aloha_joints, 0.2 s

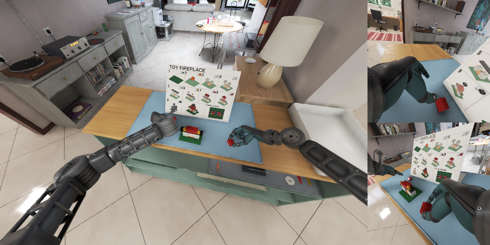R joints 80 55 -92 89 128 -40 0, 583 -156 93, -30 61 -73, 91 42 -1, 14, tips 15 25 125, 16 65 126, 6 44 66, -10 41 58. L joints 53 32 -60 93 4 -96 141, 681 232 74, 68 -8 -73, -12 -99 0, 32, tips 15 -14 124, 15 -80 125, 6 -43 74, -10 -40 66. Torso joints 339. Base. Camera 234 15 617, 61 13 -78, 21 -98 0
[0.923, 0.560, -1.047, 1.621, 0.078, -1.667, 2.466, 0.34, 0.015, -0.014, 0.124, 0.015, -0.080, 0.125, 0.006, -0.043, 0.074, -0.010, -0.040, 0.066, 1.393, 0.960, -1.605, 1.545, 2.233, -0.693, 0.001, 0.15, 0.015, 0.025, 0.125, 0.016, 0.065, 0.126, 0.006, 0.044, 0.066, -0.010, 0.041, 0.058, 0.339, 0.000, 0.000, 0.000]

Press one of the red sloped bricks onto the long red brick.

[0.923, 0.560, -1.047, 1.620, 0.078, -1.668, 2.466, 0.34, 0.015, -0.014, 0.124, 0.015, -0.080, 0.125, 0.006, -0.043, 0.074, -0.010, -0.040, 0.066, 1.524, 0.908, -1.734, 1.645, 2.011, -0.517, 0.406, 0.00, 0.019, 0.058, 0.112, 0.021, 0.033, 0.112, 0.006, 0.044, 0.064, -0.010, 0.042, 0.057, 0.339, 0.000, 0.000, 0.000]
